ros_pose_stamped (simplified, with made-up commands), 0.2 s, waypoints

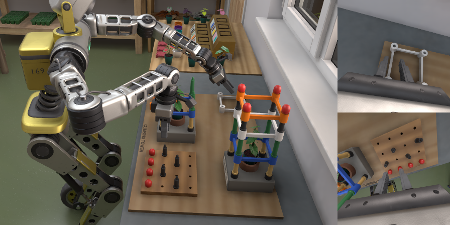R 358 -326 166, 0 0 -100, -31 -95 0, 30. L 722 83 72, 66 -12 -74, -19 -98 0, 30. Base. Camera 221 -1229 854, 13 82 -56, 99 -14 3
right_pose: {position: {x: 0.3576, y: -0.3261, z: 0.1658}, orientation: {x: -0.988, y: 0.155, z: 0.001, w: 0.001}}
right_gripper: {position: 0.0301}
left_pose: {position: {x: 0.7218, y: 0.0830, z: 0.0720}, orientation: {x: 0.930, y: -0.088, z: 0.356, w: 0.033}}
left_gripper: {position: 0.0300}
base: {forward: 0.0000, left: 0.0000, turn_left: 0.000}

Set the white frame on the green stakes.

right_pose: {position: {x: 0.3569, y: -0.3280, z: 0.1637}, orientation: {x: -0.988, y: 0.156, z: 0.000, w: 0.000}}
left_pose: {position: {x: 0.7218, y: 0.0831, z: 0.0718}, orientation: {x: 0.930, y: -0.088, z: 0.356, w: 0.033}}
base: {forward: -0.0002, left: -0.0001, turn_left: 0.000}
